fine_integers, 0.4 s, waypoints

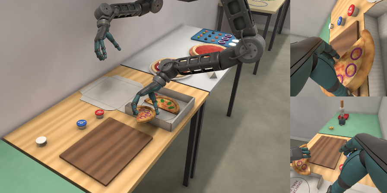R 282 -123 276, -20 54 -82, 93 36 2, 96, tips 15 -12 123, 21 106 124, 4 106 125, -13 107 122. L 297 167 95, 35 46 -81, -84 55 -5, 84, tips 17 8 124, 21 -95 127, 3 -87 127, -12 -85 121. Base. Camera 870 926 811, -50 -66 -55, -80 60 0
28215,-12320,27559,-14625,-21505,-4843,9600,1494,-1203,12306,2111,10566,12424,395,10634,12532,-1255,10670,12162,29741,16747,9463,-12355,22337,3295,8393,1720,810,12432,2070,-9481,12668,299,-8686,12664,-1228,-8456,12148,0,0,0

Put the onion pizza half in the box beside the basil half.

28217,-12305,27557,-14628,-21509,-4840,9600,1492,-1201,12307,2112,10562,12425,393,10631,12533,-1256,10666,12164,27642,15602,9487,-6971,24301,1279,6851,1561,-145,12629,2121,-9494,12732,359,-7607,12488,-1231,-8437,12147,-2,-1,0
